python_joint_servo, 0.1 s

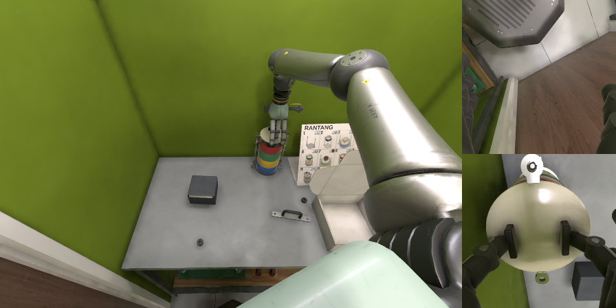R joints 103 36 -133 47 -71 31 -54, 647 -476 1072, -1 0 -100, -92 40 0, 59, tips 0 -40 145, 23 78 145, 0 36 147, -23 78 145. L joints -42 5 -9 126 0 -96 -45, 163 196 815, -22 0 -98, -56 82 12, 126, tips 0 76 145, 23 -74 147, 0 -74 147, -23 -74 147. Torso joints 874. Base. Head -24 46. Camera 127 -35 1602, 63 -28 -72, -41 -91 0
right.servo_j([1.805, 0.626, -2.314, 0.825, -1.237, 0.542, -0.943])
right.gripper.move(0.059)
right.move_thumb(0.000, -0.040, 0.145)
right.move_index(0.023, 0.078, 0.145)
right.move_middle(0.000, 0.036, 0.147)
right.move_ring(-0.023, 0.078, 0.145)
left.servo_j([-0.727, 0.079, -0.149, 2.200, 0.000, -1.684, -0.791])
left.gripper.move(0.126)
left.move_thumb(0.000, 0.076, 0.145)
left.move_index(0.023, -0.074, 0.147)
left.move_middle(0.000, -0.074, 0.147)
left.move_ring(-0.023, -0.074, 0.147)
torso.move(0.874)
base.move(0.000, 0.000, 0.000)
head.move(-0.422, 0.800)

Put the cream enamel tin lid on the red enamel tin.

right.servo_j([1.791, 0.629, -2.309, 0.826, -1.225, 0.535, -0.939])
right.gripper.move(0.044)
right.move_thumb(0.000, -0.028, 0.143)
right.move_index(0.023, 0.077, 0.145)
right.move_middle(0.000, 0.019, 0.144)
head.move(-0.420, 0.800)
